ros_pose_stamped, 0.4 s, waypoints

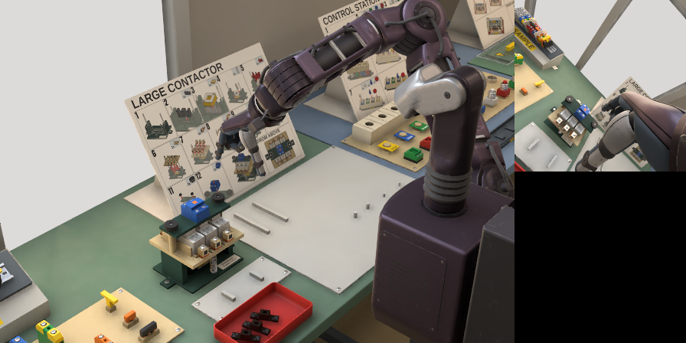R 437 34 267, 0 0 -100, 100 9 0, 59, tips 12 -10 103, 13 87 104, 5 36 62, -8 33 55, -18 33 50. Base. Camera -394 896 979, 58 -63 -52, -74 -67 -1
pose: {position: {x: 0.4371, y: 0.0336, z: 0.2672}, orientation: {x: 0.675, y: 0.738, z: -0.002, w: 0.001}}
gripper: {position: 0.0595}
thumb: {thumb_x: 0.0124, thumb_y: -0.0102, thumb_z: 0.1033}
index: {index_x: 0.0131, index_y: 0.0873, index_z: 0.1044}
middle: {middle_x: 0.0050, middle_y: 0.0364, middle_z: 0.0623}
ring: {ring_x: -0.0084, ring_y: 0.0334, ring_z: 0.0551}
little: {little_x: -0.0180, little_y: 0.0326, little_z: 0.0497}
base: {forward: 0.0000, left: 0.0000, turn_left: 0.000}

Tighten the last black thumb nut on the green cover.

finished: true
